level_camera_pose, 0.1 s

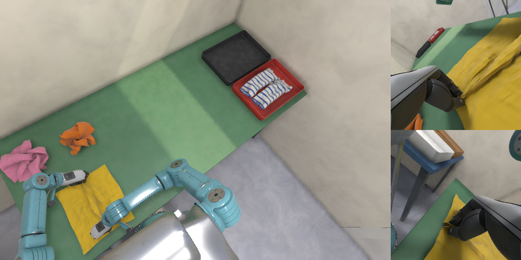R -257 1122 -21, 0 100 0, -84 0 -55, 0, tips 14 35 125, 21 49 125, 5 51 125. L -392 1123 191, 1 100 1, -84 1 -55, 0, tips 15 -34 125, 20 -48 125, 4 -50 125. Base. Camera 1939, 12 91 39, 99 -13 0
R436781245500600500416500445000t500500500i500500500m500500500 L402781298501600501416501445000t500500500i500500500m500500500 B500500500

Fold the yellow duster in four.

R436778245500600500416500445000t502511497i499495498m500497499 L402778298502600501416502445000t501489497i500506498m500502499
